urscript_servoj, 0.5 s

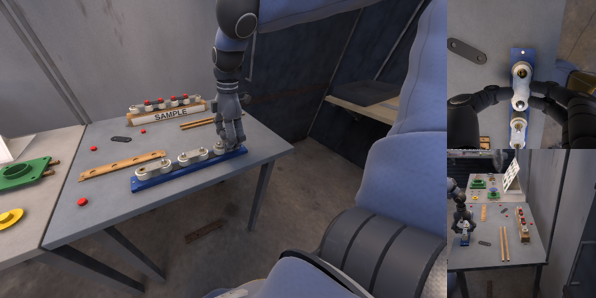R joints 147 46 -123 136 -71 35 -6, 510 -234 63, -2 2 -100, -100 -1 2, 24, tips 0 -25 159, 15 22 160, -15 22 160. Torso joints 408. Base. Camera 131 -43 384, 69 -33 -64, -43 -90 0
servoj([2.5723, 0.8069, -2.1436, 2.3714, -1.2322, 0.6124, -0.1112])
rq_move(215)
set_thumb([0.000, -0.025, 0.159])
set_index([0.015, 0.022, 0.160])
set_middle([-0.015, 0.022, 0.160])
set_torso([0.408])
set_base([0.000, 0.000, 0.0000])

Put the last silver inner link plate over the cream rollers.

servoj([2.5629, 0.8057, -2.1498, 2.3765, -1.2253, 0.5957, -0.1064])
rq_move(210)
set_thumb([0.000, -0.027, 0.159])
set_index([0.015, 0.024, 0.160])
set_middle([-0.015, 0.024, 0.160])
set_base([0.000, 0.000, -0.0001])
